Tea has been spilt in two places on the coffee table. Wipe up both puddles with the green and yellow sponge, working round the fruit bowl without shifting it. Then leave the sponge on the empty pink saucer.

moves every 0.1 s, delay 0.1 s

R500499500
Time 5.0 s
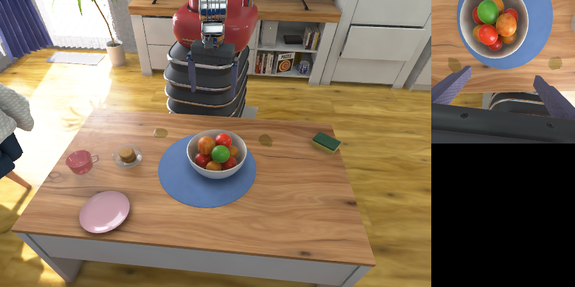C545 R499637452500600501404500527128

R508502500499498500500
R521507500497494500500
R534513500495491499500
R544517500493488499462
R550519500492486499500
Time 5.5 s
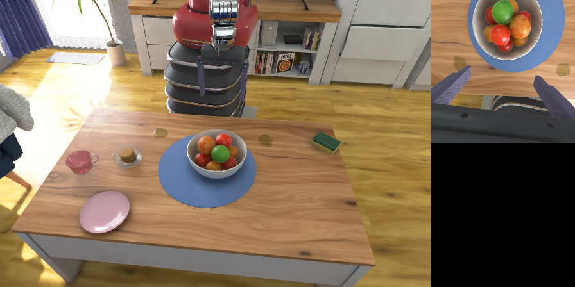C545 R512642452501600494401502515119

R552520499492485498500
R552520499492485497500
R552519499491486497500
R553519499491486497500
R553519499491486497500
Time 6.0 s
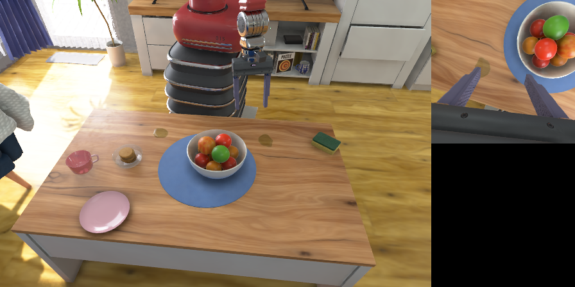C545 R539653451508598481401506488090

R554519500491485497500
R555519500491485496500
R554519500491486496500
R554519500491486496500
R553519500491485496500
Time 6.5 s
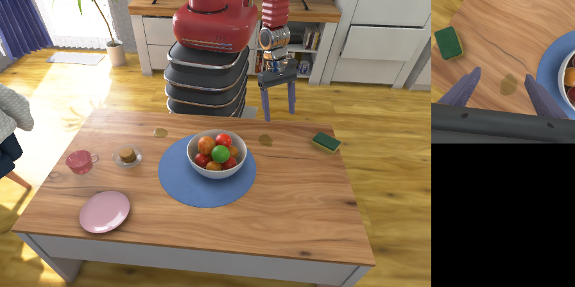C545 R564663451518594470407506464090

R553519500491485496500
R553518500491485496500
R554518500491485496500
R553518500491486496500
R553518501491486496500
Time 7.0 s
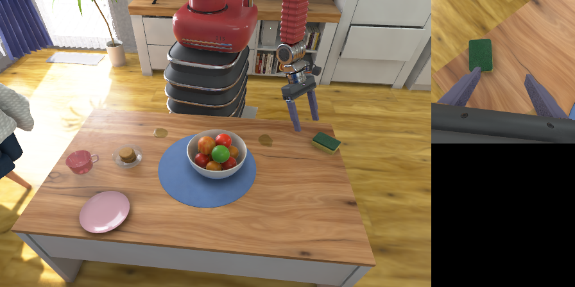C545 R592674451533587463421504439090

R546516501493487496500
R536512500494490497500
R522507500496494498500
R510502500
hold
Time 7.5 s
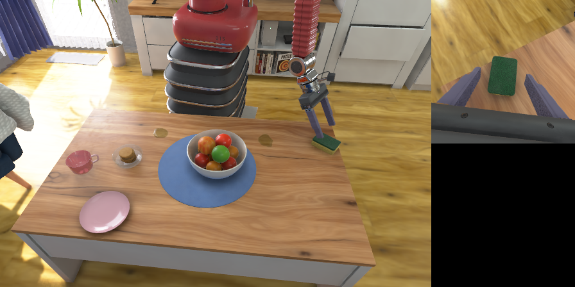C545 R611681451543581460432500426090

hold
hold
hold
hold
R499498500
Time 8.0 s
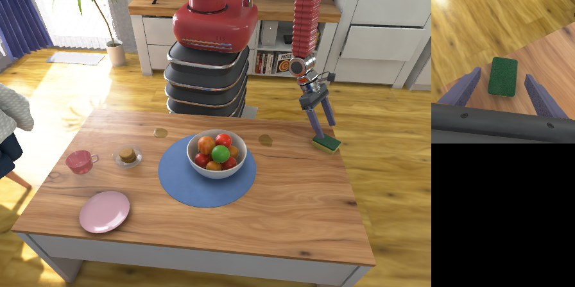C545 R611681451543581460432500426090

hold
R500498500
hold
hold
R502509496
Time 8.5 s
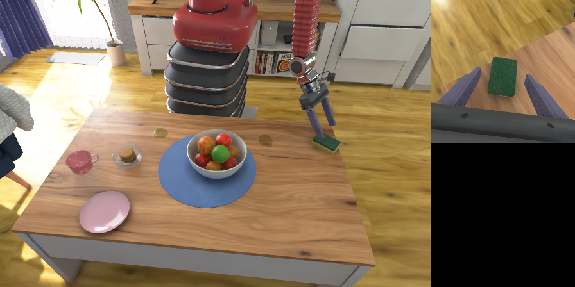C545 R611680451543581460432500426090

R505519493
R505524492
R505522493500500500460
R505519494500500500460
R505515496499500500460
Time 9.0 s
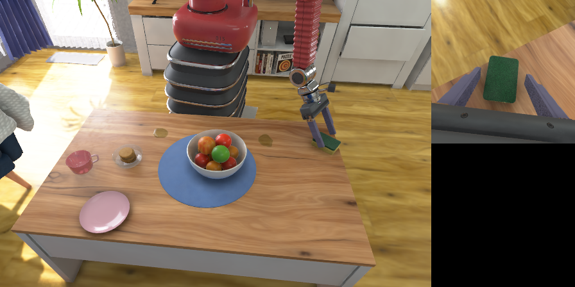C545 R613691447543581461432500426090

R503509498
R501502500500500500464
hold
hold
hold
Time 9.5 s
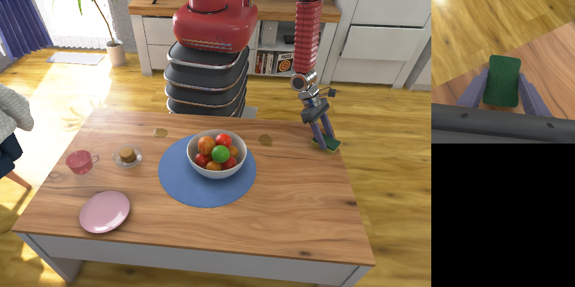C545 R614694447543581460432500426054

hold
R497489501
R492480503500501500500
R482479507500503500500
R470486513500505500500
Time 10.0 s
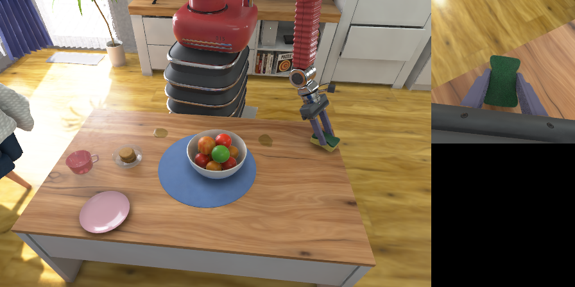C545 R612689448543581460432500427050

R461491516500506500500
R455495518500506500500
R453498518500507500500
R453500518500507500500
R454503519500507500500
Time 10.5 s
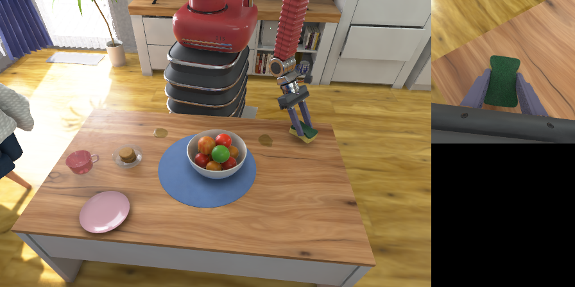C545 R590686457538581455424500435050

R455505518500507501500
R463504515500506501500
R473503511500504500500
R486502506
R495500502500501500500
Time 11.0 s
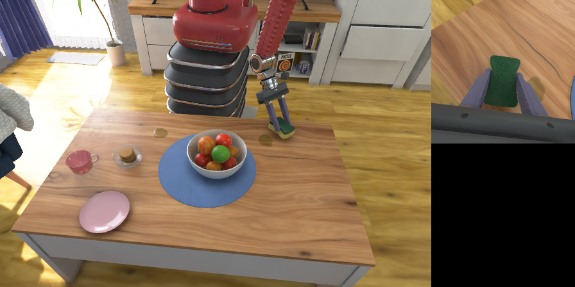C545 R570688465534581452418500443050

hold
hold
hold
hold
R501500500
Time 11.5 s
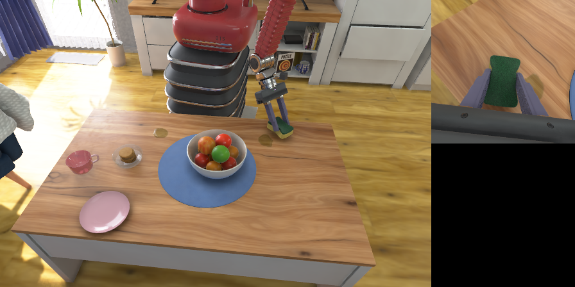C545 R570688464533581452417500444050

hold
hold
hold
R496507497
R491515493
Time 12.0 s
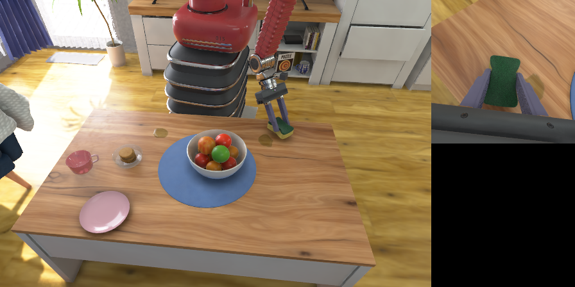C545 R570688464533581452418500443050

R485516490
R482512489
R480506487
R478502486
R477501485
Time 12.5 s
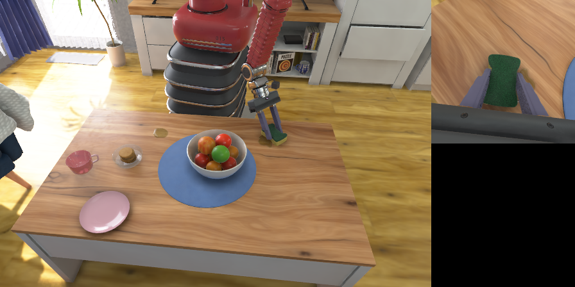C545 R561695458534581452418501443050

R476501485
R476500485
R476500484
R477499484
R477497485
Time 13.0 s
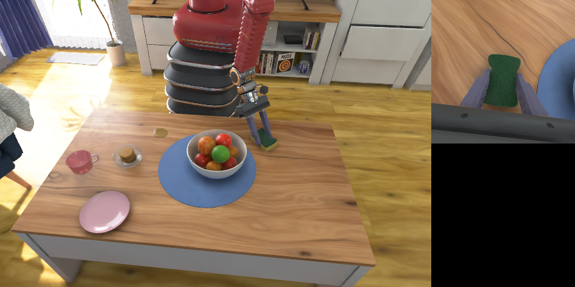C545 R550695451534581452418501443050

R480486486
R483473489
R487460494
R490453499500499500500
R490449502501499499500
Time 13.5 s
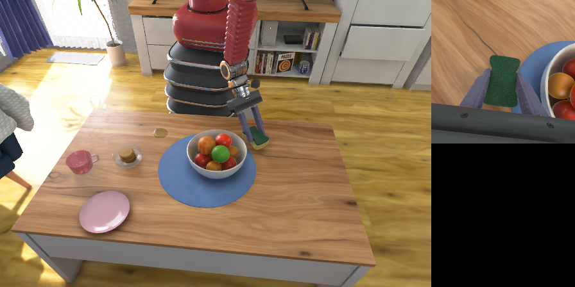C545 R541682445534581452418501443050

R488448504502498498500
R484449507502497498500
R478452509501497498500
R471458512501497498500
R464466515502496499500
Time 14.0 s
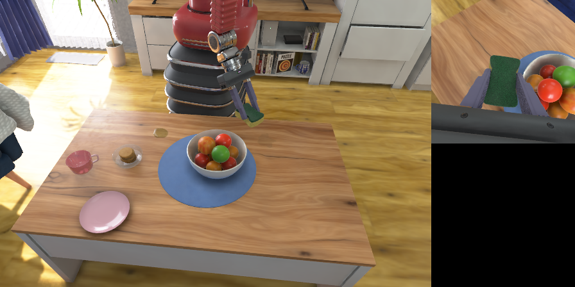C545 R533656449538581455420505440050

R457477517503496500500
R453487519503496501500
R451497519502497501500
R451505519501498501500
R452513518501500500500
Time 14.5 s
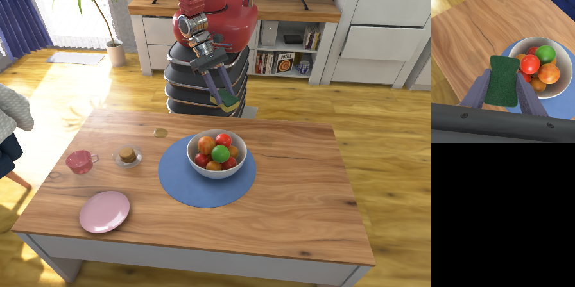C545 R506649459541582461424507435050

R453518517500503500500
R454522516499505500500
R456526515499505500500
R458530514498505501500
R460533514498504502500
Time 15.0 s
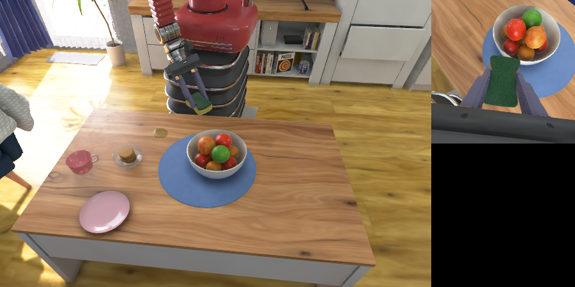C545 R485660467540581458421507439050

R462534513498503502500
R463536512498502502500
R464538512498502503500
R467538512498502503500
R473531510
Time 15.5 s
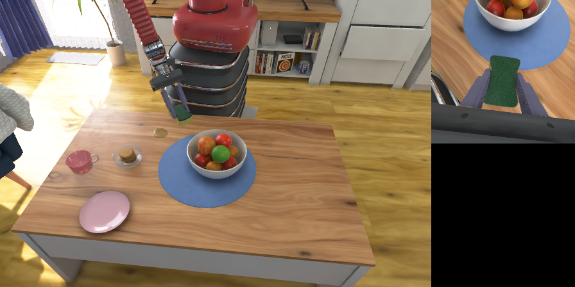C545 R466680474535580452418502443050

R481523507500501502500
R490512504
hold
R499499500
hold
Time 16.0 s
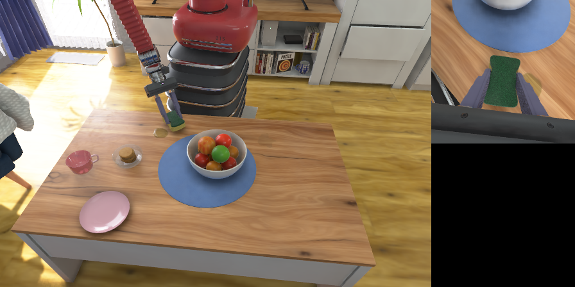C545 R459688476533581451417500443050

hold
R500498500
hold
R500498500
R500498500
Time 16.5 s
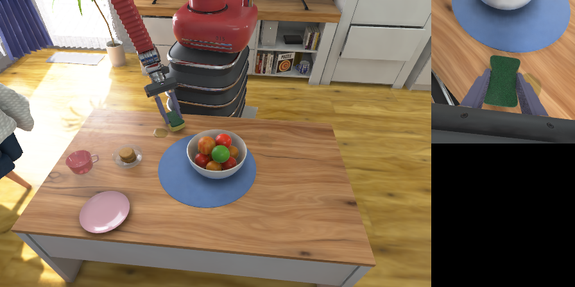C545 R459688476533581452417500444050

hold
hold
R495507497
R490515493
R486516490
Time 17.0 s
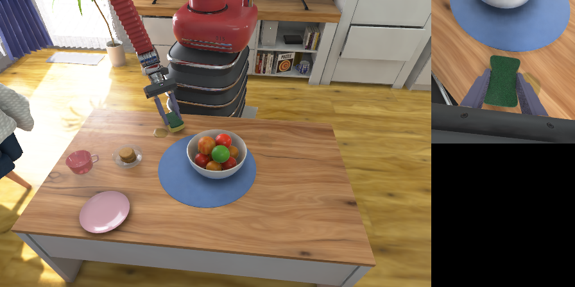C545 R457690475533581452417500444050

R483511489
R480506487
R477502485
R476500484
R477500484
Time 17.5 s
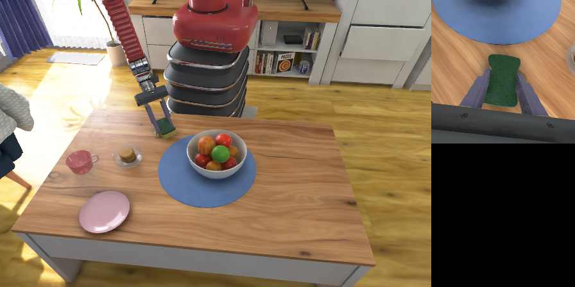C545 R448694469534581452418501443050

R477500484
R477500484
R477498484
R478494485
R480483485
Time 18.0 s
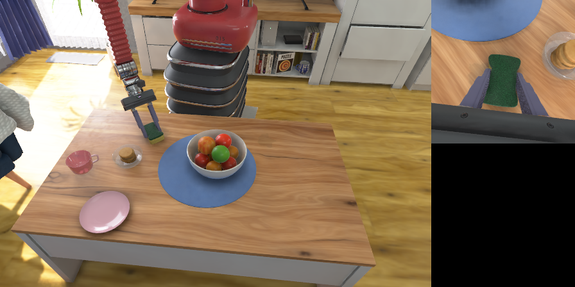C545 R436694461534581452418501443050

R485470486
R489459484500501501500
R493454482500502500500
R495451480500502500500
R496451479500502500500
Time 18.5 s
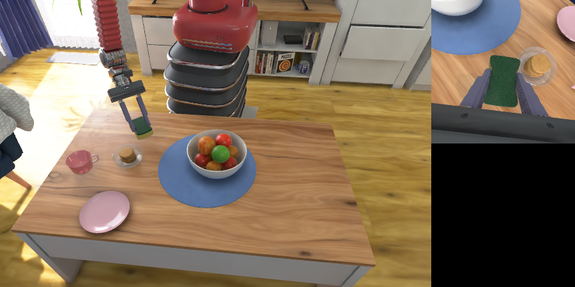C545 R430676452532581451416500445050

R497459483500502500500
R498470487500502500500
R499484493
R500494498
hold
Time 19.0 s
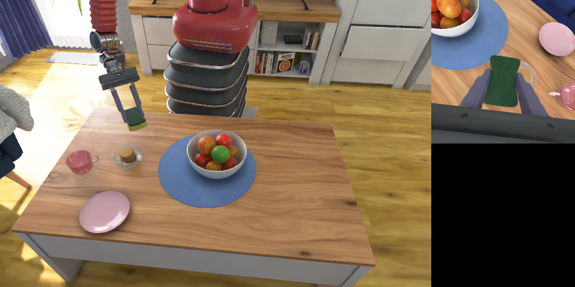C545 R428661445530581450415500448050

hold
R500499500
hold
R500500500
hold
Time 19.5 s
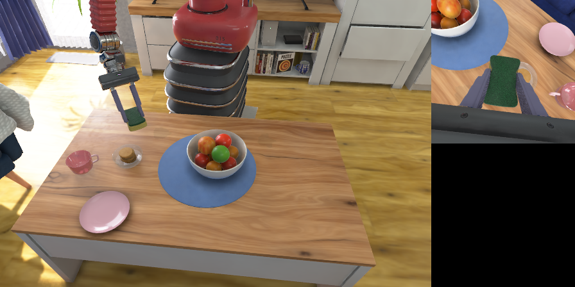C545 R428661445530581450415500448050

hold
hold
R498497488500501499500
R495496474500502499500
R493497461500503500500
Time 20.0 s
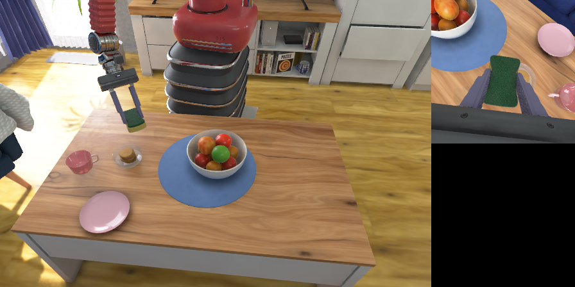C545 R427660440530581450414501449050

R491498454500504500500
R491501451500504500500
R490503450500504500500
R490506450500505500500
R490508450500505500500
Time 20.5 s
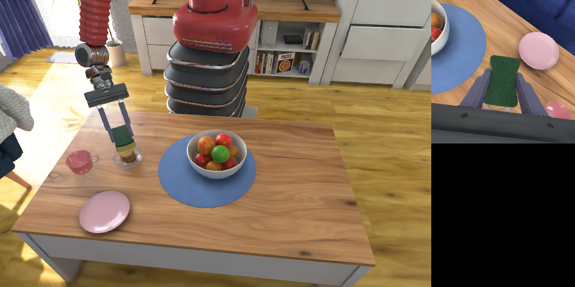C545 R422662414527582449411501455050

R490512452500505500500
R490514453500506500500
R491517453500506501500
R491520454499505501500
R491523455499505501500
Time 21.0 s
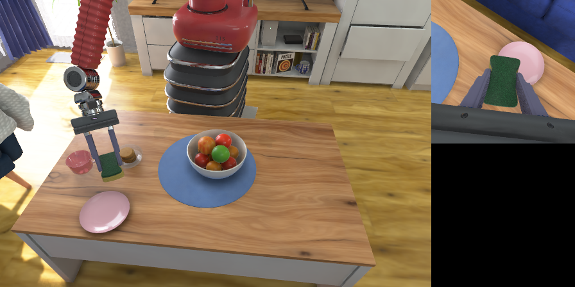C545 R417671389522582447407502463050

R490525457498505501500
R492526460498505501500
R492527466497504501500
R494527475
R496526485499502500530
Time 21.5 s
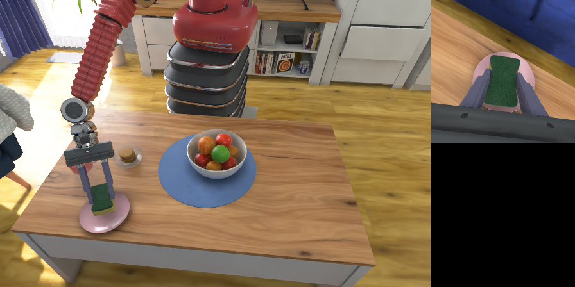C545 R414684371518581444405500469050

R497521493
R498517497
R498509499
hold
hold
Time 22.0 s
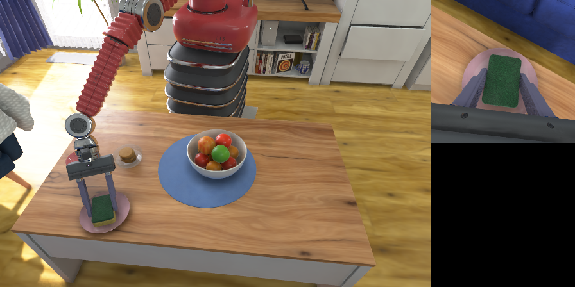C545 R413693368517581444404500471073

hold
hold
hold
R499489503501500500500
R499479506501499500540
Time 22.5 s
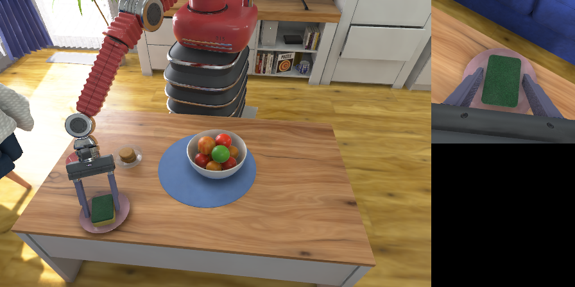C545 R413693368517581444404500471080

R498471508502499500540
R498468511503500499540
R496462513502500499540
R496462515502500499539
R497468513
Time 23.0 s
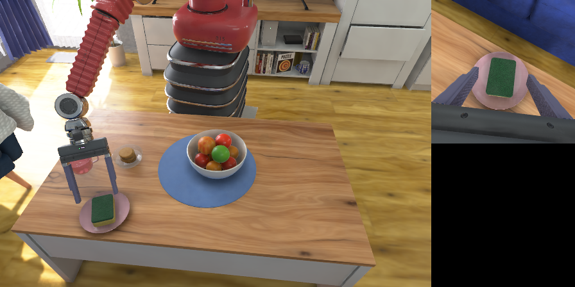C545 R411675374518583446404502471107

R498476510
R499487506
hold
hold
hold
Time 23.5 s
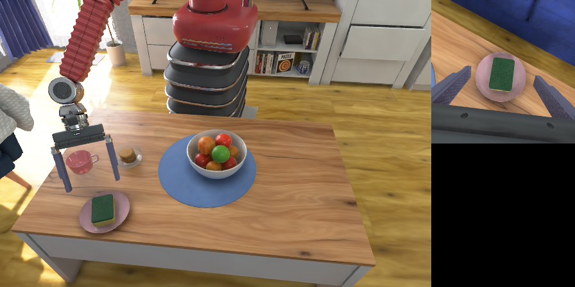C545 R410669377518583447404503471128

hold
hold
hold
R500498501500500501500
hold
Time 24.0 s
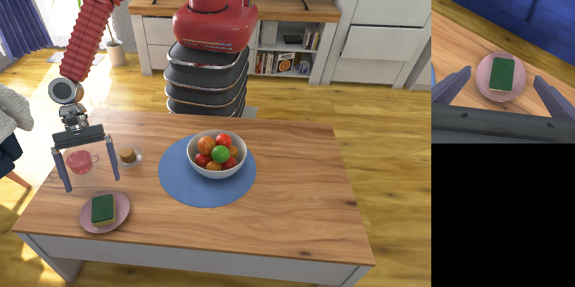C545 R410669377518583447404502471128

hold
R500499500
hold
hold
hold
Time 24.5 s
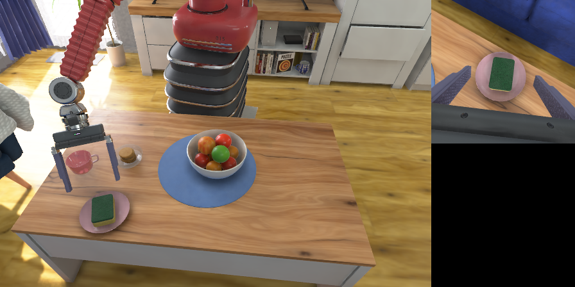C545 R410669377518583447404502471128

hold
hold
hold
hold
hold
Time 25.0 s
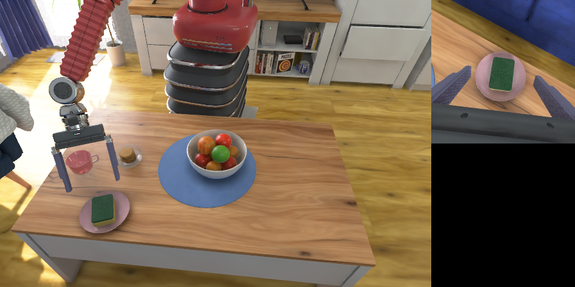C545 R410669377518583447404502471128

done
